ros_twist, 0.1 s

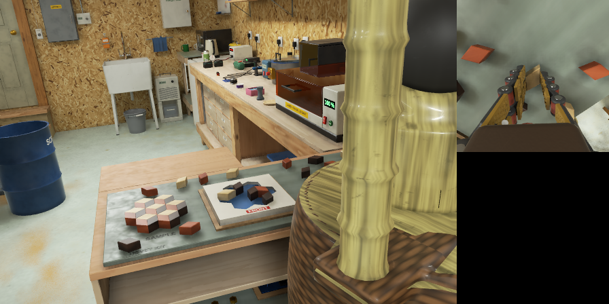R 427 -386 47, 0 0 -100, -86 -51 0, 24. Base. Camera -221 449 499, 80 -49 -35, -55 -83 -7

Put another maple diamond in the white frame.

twist: {linear: {x: 0.003, y: 0.003, z: 0.089}, angular: {x: 0.01, y: 0.01, z: -0.04}}
gripper: {position: 0.016}
cmd_vel: {linear: {x: 0.000, y: 0.000}, angular: {z: 0.00}}
